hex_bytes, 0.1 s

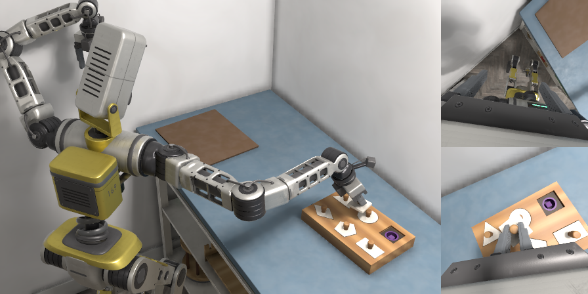R 408 1102 1275, 50 85 17, 33 0 -94, 17. L -421 837 1648, 0 100 0, 92 0 -39, 110. Base. Camera 1214, -1 58 82, 100 1 0

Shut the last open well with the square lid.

87D90A85F7A081588AE73800800800800800800000800800800
